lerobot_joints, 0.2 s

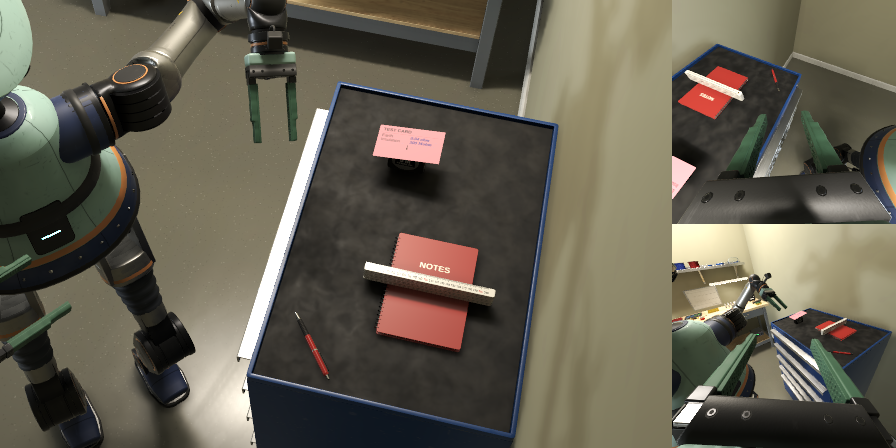R joints 62 28 -18 100 -55 84 -17, 372 -53 316, -25 95 -16, 95 21 -23, 80. L joints 111 134 -62 130 -51 83 -8, 239 397 222, 71 -35 -61, -32 -93 16, 50. Torso joints 360. Camera 1120 -55 1490, -45 30 -84, 52 85 2
{"right_j1.pos": 62.1, "right_j2.pos": 27.6, "right_j3.pos": -18.1, "right_j4.pos": 100.3, "right_j5.pos": -55.4, "right_j6.pos": 84.4, "right_j7.pos": -16.8, "right_grip.pos": 100, "left_j1.pos": 110.8, "left_j2.pos": 133.7, "left_j3.pos": -62.4, "left_j4.pos": 130.1, "left_j5.pos": -50.7, "left_j6.pos": 82.9, "left_j7.pos": -7.7, "left_grip.pos": 63, "t1.pos": 360.1}

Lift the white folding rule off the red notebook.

{"right_j1.pos": 62.3, "right_j2.pos": 27.6, "right_j3.pos": -18.1, "right_j4.pos": 100.2, "right_j5.pos": -55.3, "right_j6.pos": 84.5, "right_j7.pos": -16.8, "right_grip.pos": 100, "left_j1.pos": 106.1, "left_j2.pos": 131.3, "left_j3.pos": -65.8, "left_j4.pos": 133.4, "left_j5.pos": -62.6, "left_j6.pos": 73.2, "left_j7.pos": 1.7, "left_grip.pos": 63, "t1.pos": 359.1}
